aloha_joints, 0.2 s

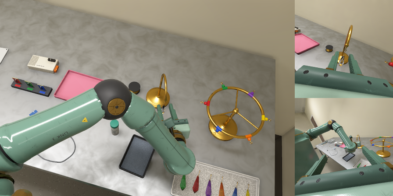R joints 38 30 6 102 -98 110 -81, 468 -202 292, 1 100 -7, 100 -1 -7, 110. L joints 110 -2 -143 80 -158 125 104, 596 223 128, 45 85 -26, 89 -46 1, 31. Torso joints 279. Camera 261 -53 897, 34 38 -86, 82 -57 7
[1.925, -0.035, -2.504, 1.402, -2.752, 2.180, 1.818, 0.28, 0.662, 0.531, 0.097, 1.786, -1.714, 1.928, -1.406, 1.00, 0.279]

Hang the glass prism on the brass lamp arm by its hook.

[1.946, -0.085, -2.492, 1.415, -2.727, 2.225, 1.807, 0.28, 0.661, 0.531, 0.097, 1.786, -1.714, 1.928, -1.406, 1.00, 0.279]
